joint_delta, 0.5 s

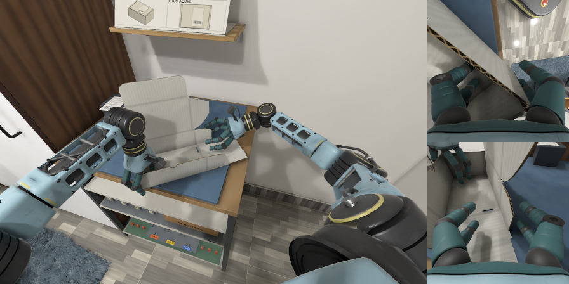R joints 24 58 -21 77 126 -65 10, 555 -312 57, 43 82 -38, 88 -47 1, 71, tips 18 -44 131, 19 44 131, -19 44 131, -19 -44 131. L joints 77 -5 -77 56 72 -95 -1, 516 -53 28, -1 2 -100, -52 85 2, 69, tips 19 43 129, 19 -42 130, -19 -42 129, -19 43 129. Torso joints 601. Base. Head -33 43. Camera 120 -46 506, 61 -40 -68, -54 -84 0

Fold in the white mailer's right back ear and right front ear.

R362574532667549613516501t500500500i500500500m500500500r500499500 L498481492463500497486506t500500499i500494500m500498501r500500500 B500500500
